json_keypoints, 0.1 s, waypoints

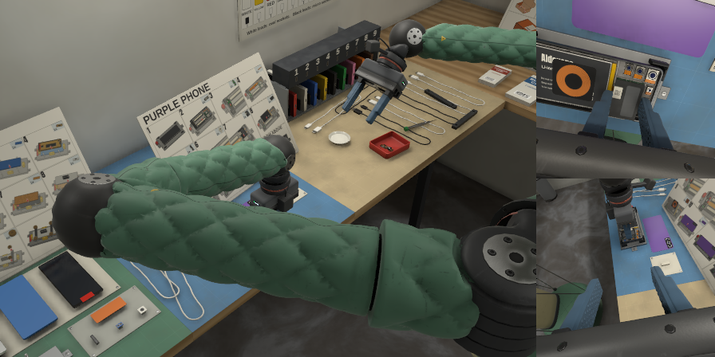R 661 -150 247, -5 76 -64, 100 7 1, 62. L 655 116 43, 0 0 -100, 7 -100 0, 33. Base. Camera -90 753 994, 59 -49 -64, -64 -77 0
{"right": {"points": [666.6, -241.9, 323.7, 619.9, -153.0, 246.3, 701.8, -147.4, 246.8]}, "left": {"points": [655.1, 115.7, 162.8, 657.1, 89.0, 42.9, 653.3, 142.2, 42.8]}, "base": [0.0, 0.0, 0.000]}

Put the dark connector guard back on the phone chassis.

{"right": {"points": [667.1, -242.4, 322.9, 620.0, -152.9, 246.4, 701.9, -147.3, 246.6]}, "left": {"points": [654.1, 116.1, 160.6, 655.8, 90.0, 40.8, 652.3, 140.6, 40.4]}, "base": [0.0, 0.1, 0.000]}
